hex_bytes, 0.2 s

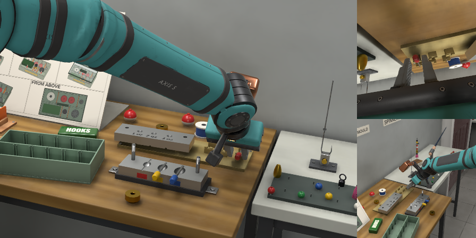R 163 545 1137, 20 76 61, -95 0 31, 22. Camera 581, 2 39 92, 100 -6 0

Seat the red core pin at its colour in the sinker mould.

81D7FA824800800800CBF
